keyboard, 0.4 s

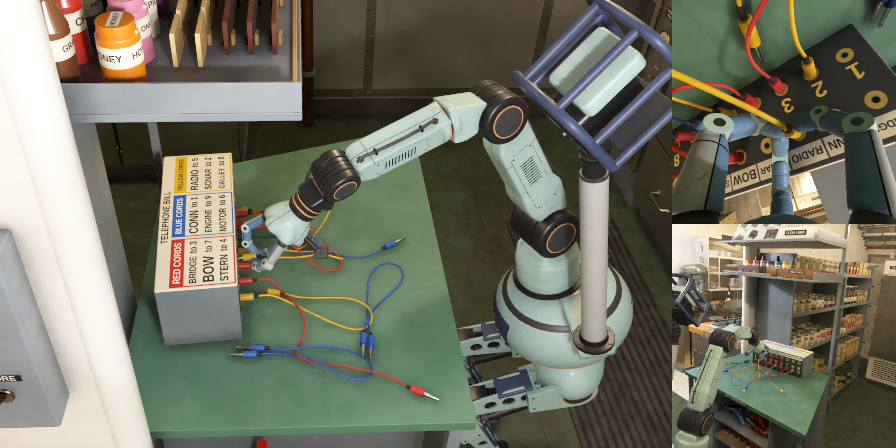R -149 1015 1074, -65 76 -9, -58 -56 -59, 5, tips 0 -7 130, 14 9 134, -9 0 129. Base. Camera 1112, 1 65 76, 100 -2 0

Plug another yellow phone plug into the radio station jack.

> a4 x5
